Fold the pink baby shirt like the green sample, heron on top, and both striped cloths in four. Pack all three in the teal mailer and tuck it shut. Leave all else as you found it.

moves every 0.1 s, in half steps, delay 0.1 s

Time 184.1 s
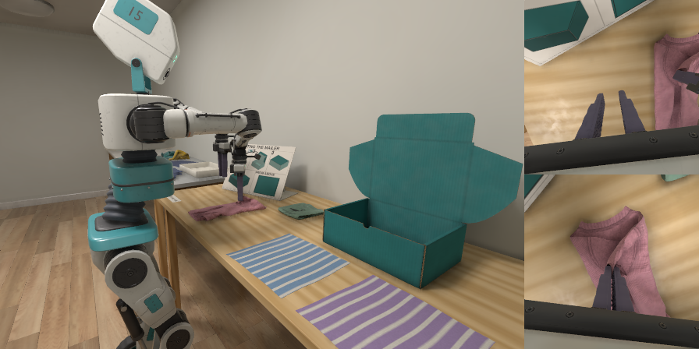C511 R476591554500600500497500400003e489500484 L452569591500600500555500416028e383481615

R495516507500530500500
R497512505500522500500
R497508503500514500500
R498504501
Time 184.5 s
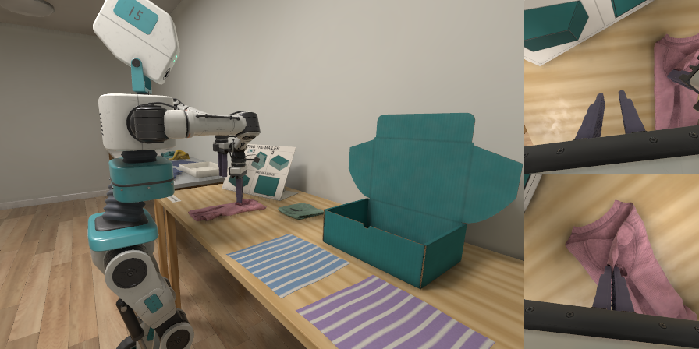C511 R475593555500600500481500402003e488502485 L452569591500600500555500416028e383481615

hold
hold
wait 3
R502498499500496500500
R502498499500490500500
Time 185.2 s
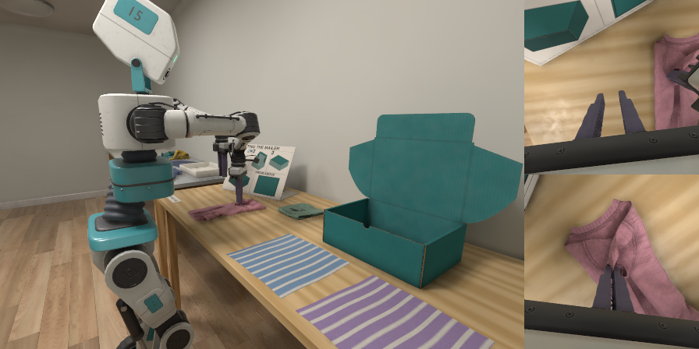C511 R475594556500600500480500402003e488502486 L452569591500600500555500416028e383481615

R500496497500482500500
R501492494500474500500
R501490494501470502500
R501492494501468502500e505488496
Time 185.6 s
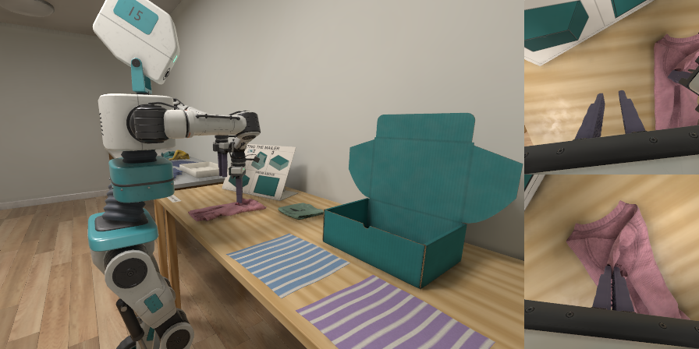C511 R475593555501600500493500400003e488502485 L451569591500600500555500416028e383481615

R502494496500468500500e503488497
R502494496500468500500
R501494494500470500500
R501494494500470500500
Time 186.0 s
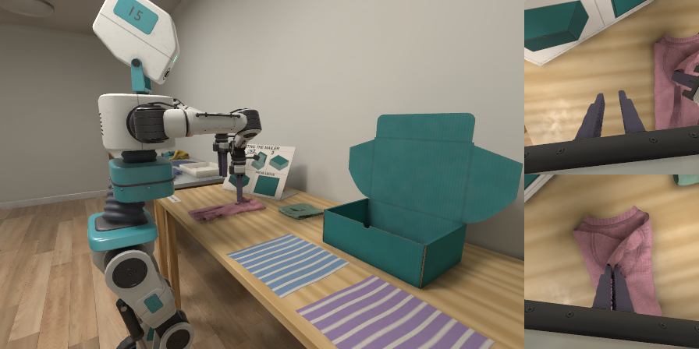C511 R475591554500600500520500402003e489500483 L451569591500600500555500416028e383481615

R502496496500468500500
R502498496500468500500
R501498494500470500500
R501498494500470500500
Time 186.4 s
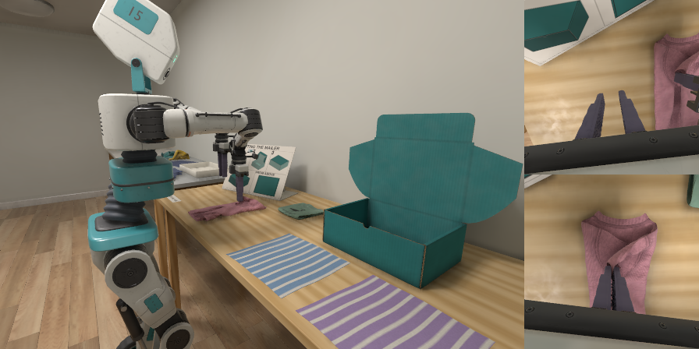C511 R475590552500600500543500410003e490499482 L452569591500600500555500416028e383481615

R501500494500470500500
R501500494500470500500
R499500496500468500500
R499500496500468500500
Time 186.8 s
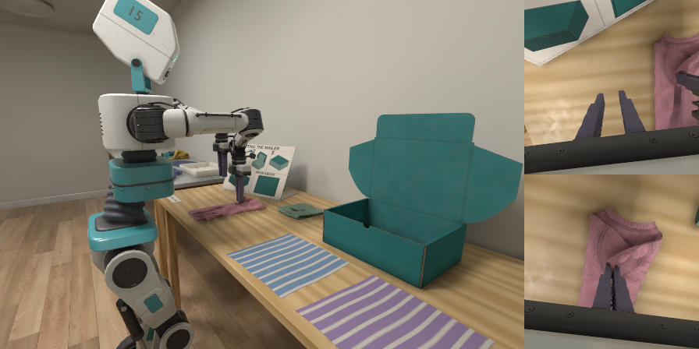C511 R476590551500600500563500422003e491499481 L452569591500600500555500416028e383481615

R499500496500470500500
R501500494500470500500
R501500494500468500500
R502500496500468500500
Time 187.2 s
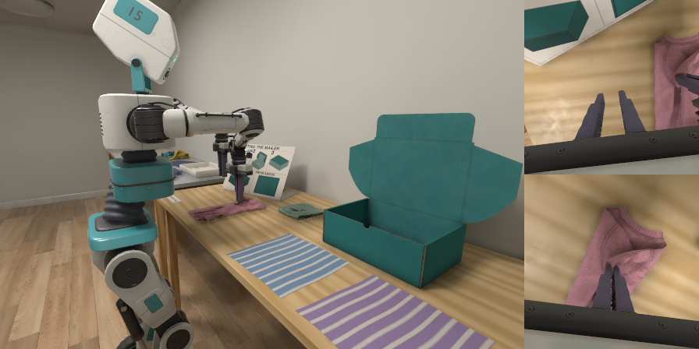C511 R475590550500600500579500439003e491500480 L452569591500600500555500416028e383481615

R502500496500470500500
R500500497500472500500
R500500497500478500500
R499500498500486500500
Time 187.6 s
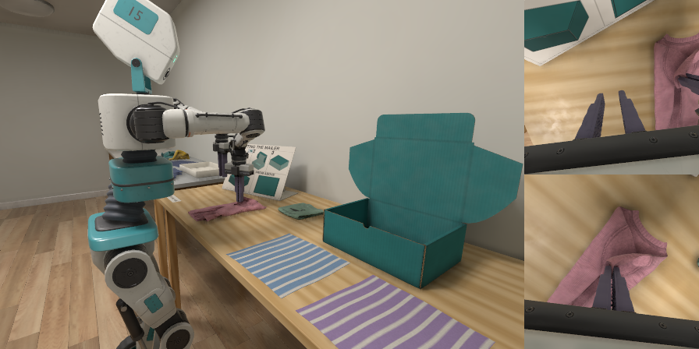C511 R476590549500600500591500459003e492500479 L452569591500600500555500416028e383481615

hold
hold
R500500500500500500517
hold
hold
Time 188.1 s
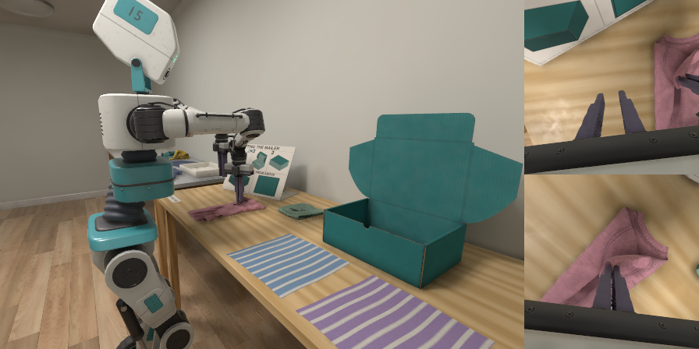C511 R476590549500600500593500462003e492500479 L452569591500600500555500416028e383481615

hold
hold
hold
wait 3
R495504504
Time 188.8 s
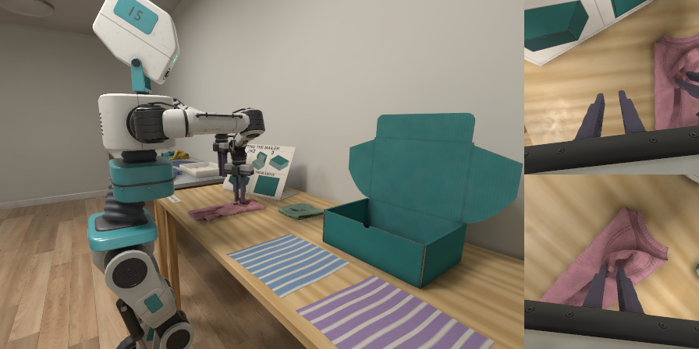C511 R476590549500600500593500462020e492500479 L452569591500600500555500416028e383481615

R489506509
R481506515497498500500
R475504523
R469498528
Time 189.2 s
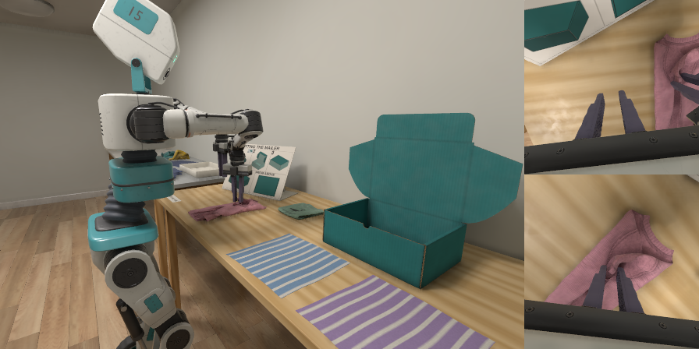C511 R472591553500600499593500463020e489501484 L452569591500600500555500416028e383481615

R469490525
R482480512500504500500
R494474499502508499500
R503468487502516499500
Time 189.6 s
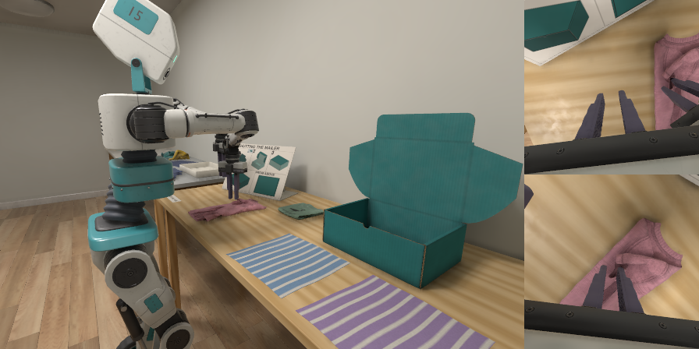C511 R468587556500600499592499460020e487499487 L451569591500600500555500416028e383481615

R508462481500522500500
R511462476500526503500
R513464474500528500500
R515472475500524500500
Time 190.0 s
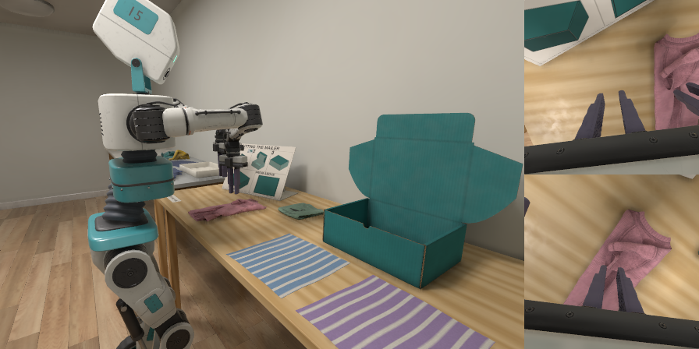C511 R470579551500600500582500443020e491494481 L452569591500600500555500416028e383481615

R515478475498520501500
R516484472498518501500
R517486470500518500500
R520486468500518500500
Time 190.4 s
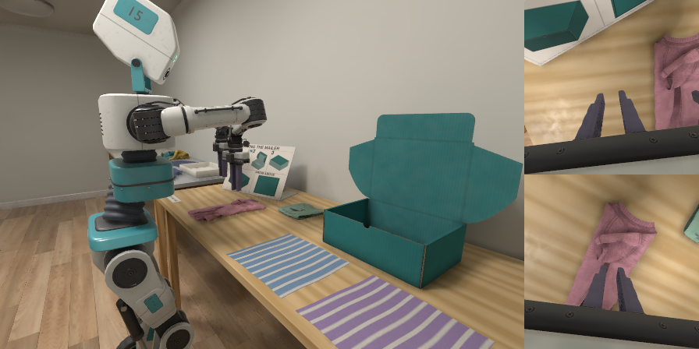C511 R473575545500600500573500432020e494491474 L452569591500600500555500416028e383481615

R522488467499516498500
R522492464499516498500
R522494464498516501500
R518496472498510501500
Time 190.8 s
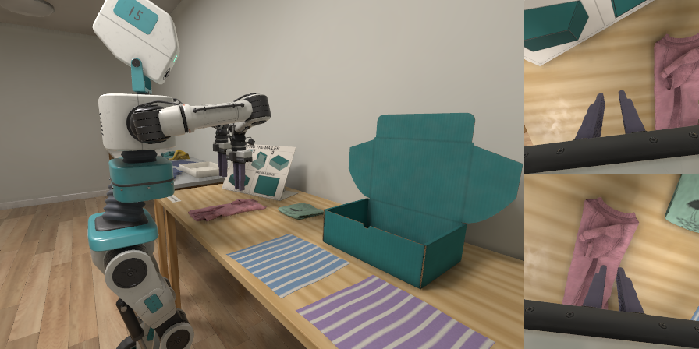C511 R477573538500600500565500424020e496489468 L451569591500600500555500416028e383481615

R512498483500506500500e504490486
R505500493
hold
L500500500
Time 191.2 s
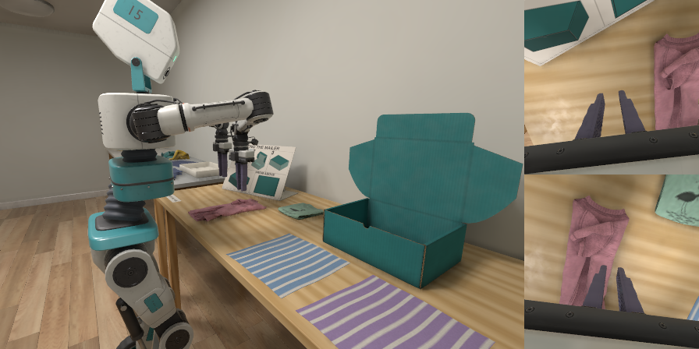C511 R479572534500600500562500421020e498487464 L451569591500600500555500416028e383481615

hold
R500500500
R504500499500504500500 L504500499500496500500
R509500498500510500500 L509502498500490500500
R516502497500520500500 L516506492500480500500
R522502495501528502506 L522508489499470498500
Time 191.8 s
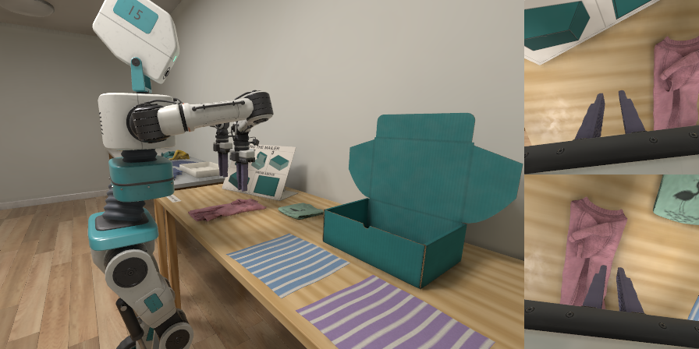C511 R481572534500600500557500418020e498488463 L453569590500600500560500420028e385481614

R525502495501532502500 L527508488499468498500
R524504498501532502500 L527508488497468500500e525496490
R523504499501532502500 L525508490497468500500
R523506499501532502500 L526510491499468498500
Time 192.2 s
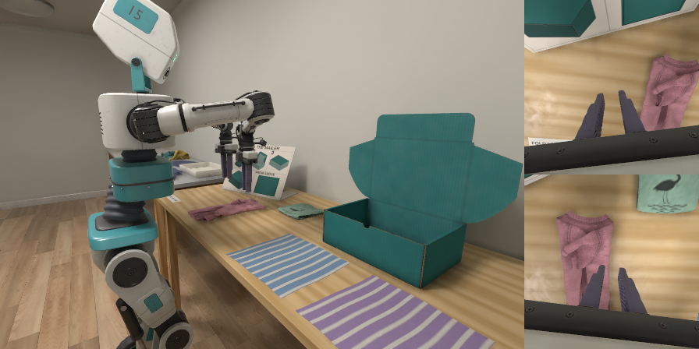C511 R486573533499600501536501407026e499488460 L458571588501600499577499437028e391481612

R521506501501530502500 L527512488499468498500
R521506504501530502500 L527512488497470500500
R519506505501530502500 L527510488497470500500
R519508508501532502506 L527512488497470500504
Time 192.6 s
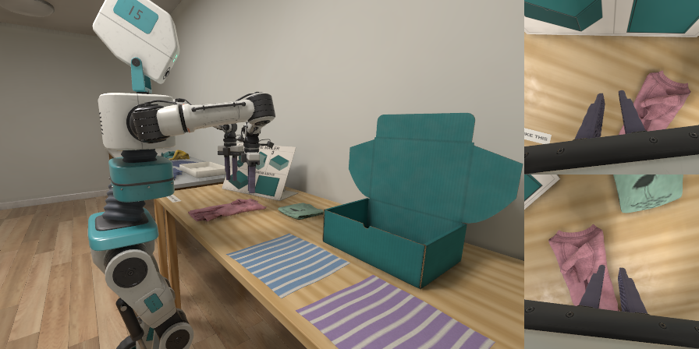C511 R491574534498600502513503401026e499489459 L464573585501600497590498457028e397482610

R518508509501532502500 L527512488497470500500
R518508509501530502500 L527512488497472500500
R516508510501530502500 L527512488497472500500
R516510513501530502500 L527514488497472500500
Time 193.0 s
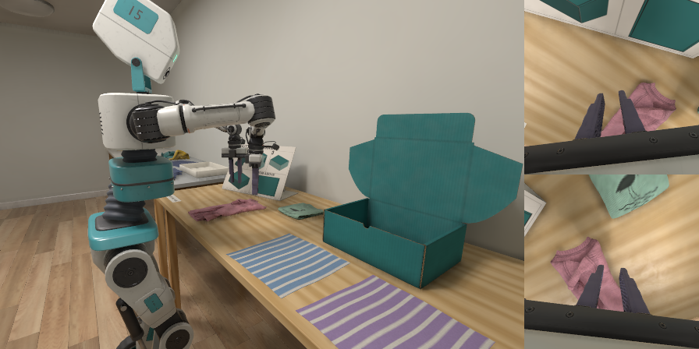C511 R495576536497600504488503401032e499491460 L470576582502600496598497479028e402484607

R514512514501530504500 L527516488496472501500
R513512515499530506500 L527516488496472501500
R513514515498530507500 L527516486495472504500
R511516517498530507500 L527516486494474505500
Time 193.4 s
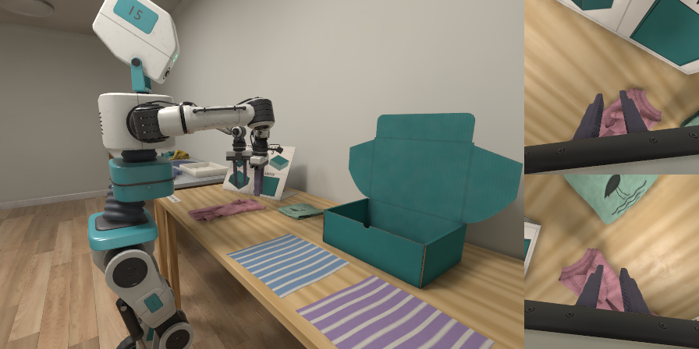C511 R498579539494600505466502406032e499494463 L476579580502600493600498501032e408487604

R510518518498530507500 L527518488494474505500
R511518520496530508500 L525520487494474505500
R509520521495530509500 L525520487495474507500
R508522522495530509500 L525520487495474507500
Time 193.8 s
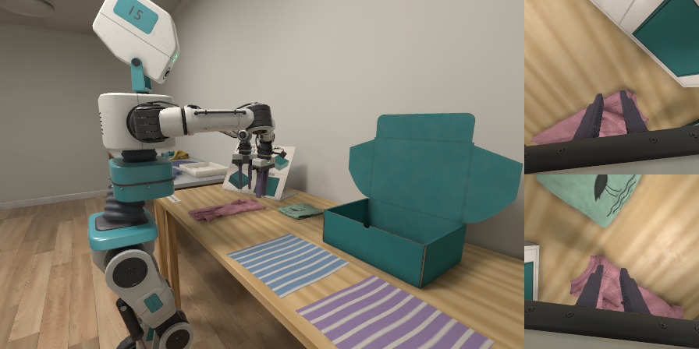C511 R501583543489599504445497417032e497498469 L482584576499599488598504521032e414492599

R508524522494530508500 L527520486494474508500
R506522523494528508500 L525520487494476508500
R504516517497520505500 L518516490495484507500
R503510510497512503500 L511508494497490503500
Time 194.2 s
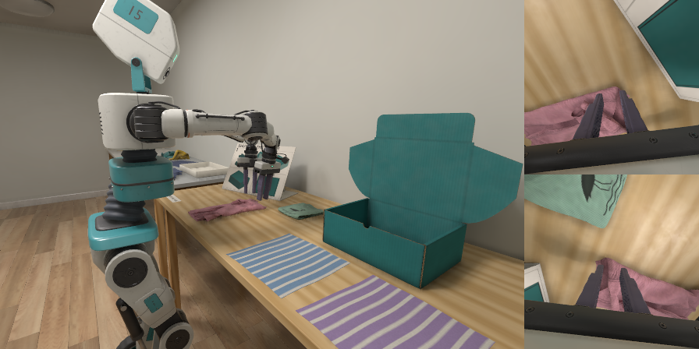C511 R502588548482598502428489431032e493503476 L487588574495598483592511538032e421498593

R501506504498506501500 L505502496
R500502503
hold
hold
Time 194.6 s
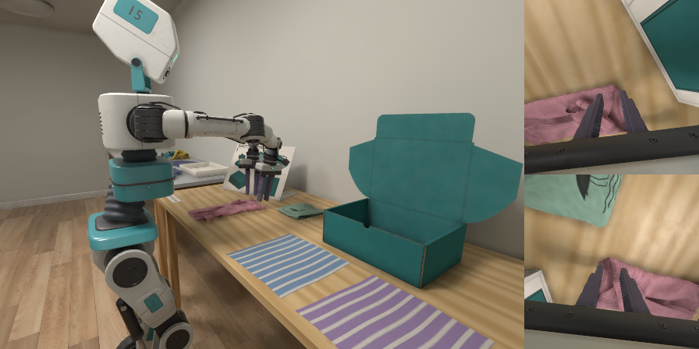C511 R502589549482598502426488434032e493504478 L488589573495598482590512541032e421498592

L501500502
R503500500 L501502502501498502500
R503504500500502500500 L501506502
R503508500499504498500 L501508502501498502500
R506510501 L503510503501498502500
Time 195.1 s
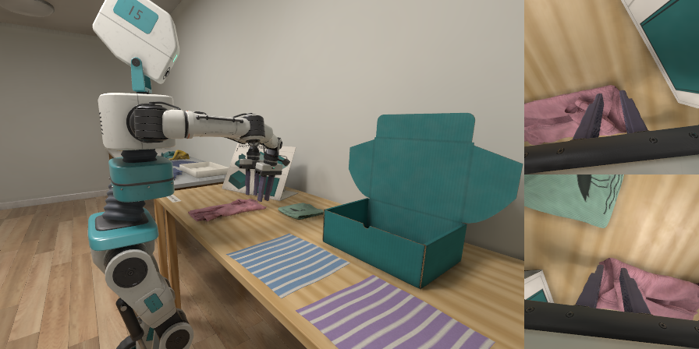C511 R503589549482598502426488434032e492504478 L489589573495598483590512542032e421499592

R506510501499502498500 L503510503501496502500
R504510502 L501512502
R503510503500502500512 L501510502503498500507
R501512502500502500500 L501510502
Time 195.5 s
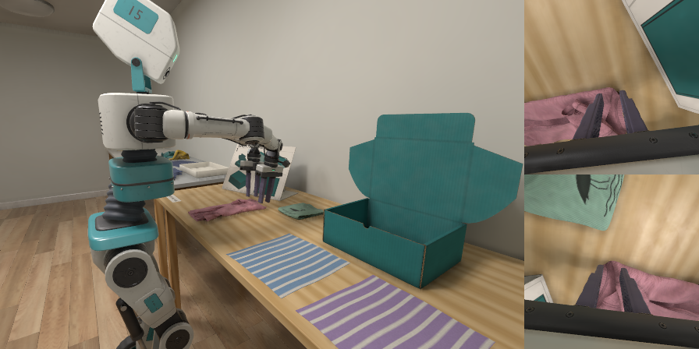C511 R504591549483598502424488436032e491506479 L489592574494598483589513544032e423501590

R500512500 L500512500
R503510500 L500514500
R503510500 L500512500
R500512500 L500510500
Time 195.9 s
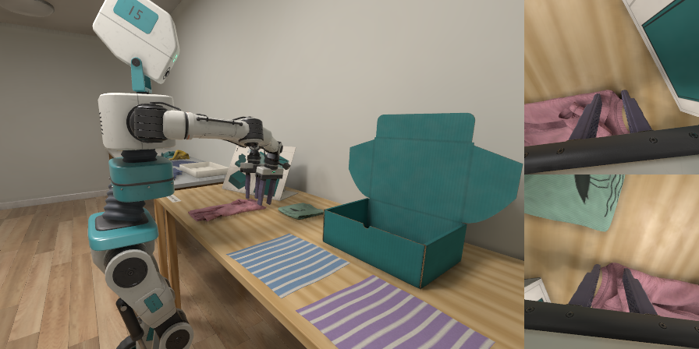C511 R504594549483598502424488437044e491507480 L489594574494599484589513544039e423502590

R500512500 L500510500
R500512500 L500510500
R500512500 L501512502
R500510500 L500512500
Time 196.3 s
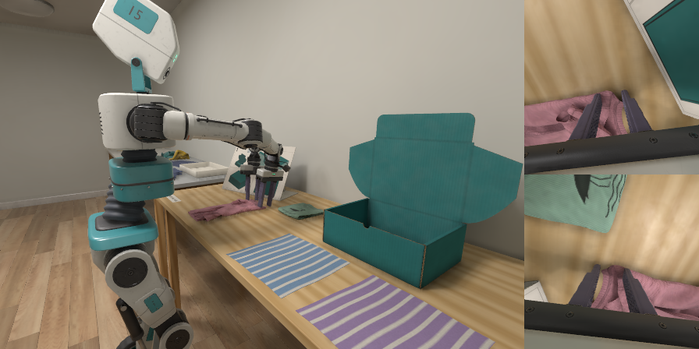C511 R504597549483598502424488437044e490509480 L489597574494599484589513544039e423504589

R500510500 L500512500
R500500500 L500500500
hold
hold
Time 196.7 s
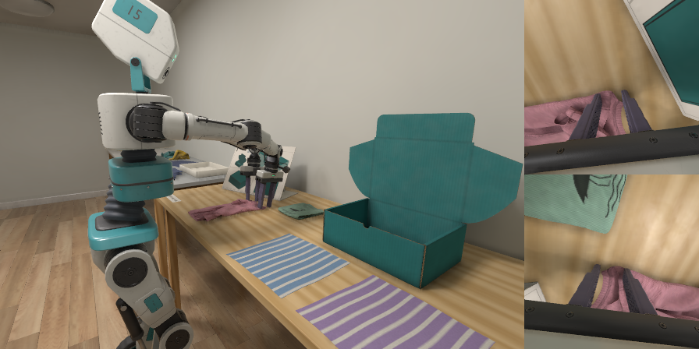C511 R504597549483599502424488437044e490509480 L489597574494599484589512544039e423504589

hold
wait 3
R500502500
R500506500 L499502498
R497508500
